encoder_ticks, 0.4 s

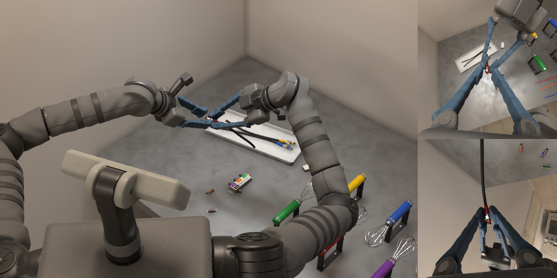R joints 53 38 -28 84 -115 97 70, 644 -182 260, 24 79 -57, -88 -7 -47, 10. L joints 93 16 -87 90 90 -57 -163, 626 -149 287, 41 -61 -68, -91 -31 -27, 22. Camera -781 -170 1515, 73 0 -68, -3 -100 -4
2649,2482,1734,3003,743,3154,2846,10,3102,2231,1056,3068,3077,1399,198,22

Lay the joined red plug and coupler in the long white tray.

2671,2505,1696,3005,722,3143,2722,0,3159,2310,1069,3167,3136,1360,230,22
